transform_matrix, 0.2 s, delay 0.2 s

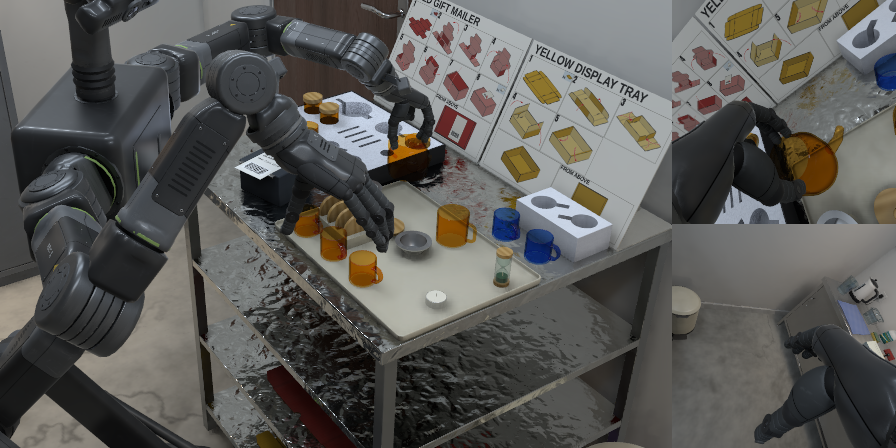R 430 -357 414, 0 0 -100, 100 0 0, 96, tips 15 -12 123, 21 106 124, 4 106 125, -13 107 122, -28 104 102. L 487 404 156, 0 0 -100, -77 -64 0, 54, tips 15 -10 124, 24 -79 126, 6 -80 125, -10 -40 61, -21 -40 55. Base. Camera 550 -1325 1036, -10 84 -53, 99 12 0
right matrix: 0.002 1.000 0.000 0.430 1.000 -0.002 -0.003 -0.357 -0.003 0.000 -1.000 0.414; gripper: 0.096; thumb: 0.015 -0.012 0.123; index: 0.021 0.106 0.124; middle: 0.004 0.106 0.125; ring: -0.013 0.107 0.122; little: -0.028 0.104 0.102
left matrix: 0.643 -0.766 -0.001 0.487 -0.766 -0.643 0.002 0.404 -0.002 -0.001 -1.000 0.156; gripper: 0.054; thumb: 0.015 -0.010 0.124; index: 0.024 -0.079 0.126; middle: 0.006 -0.080 0.125; ring: -0.010 -0.040 0.061; little: -0.021 -0.040 0.055
base: 0.000 0.000 0.000

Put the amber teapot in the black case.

right matrix: 0.002 1.000 0.001 0.429 1.000 -0.002 -0.005 -0.356 -0.005 0.001 -1.000 0.415
left matrix: 0.650 -0.760 -0.001 0.450 -0.760 -0.650 0.002 0.495 -0.002 -0.001 -1.000 0.183; gripper: 0.039; thumb: 0.016 -0.033 0.121; index: 0.023 -0.068 0.124; middle: 0.006 -0.067 0.122; ring: -0.010 -0.041 0.058; little: -0.021 -0.040 0.053
